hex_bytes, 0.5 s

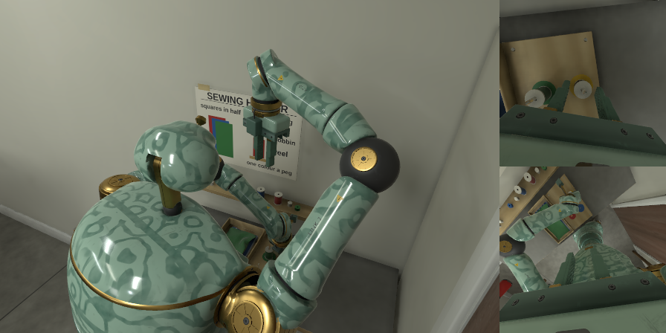R 38 395 665, 0 100 0, 63 0 -77, 30. L 148 894 804, 26 94 23, 68 -1 -73, 47. Base. Camera 1749, 0 53 85, 100 -1 0

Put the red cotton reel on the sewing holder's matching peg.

800800800800800800B9A8FC8035388127E77E7924800800800
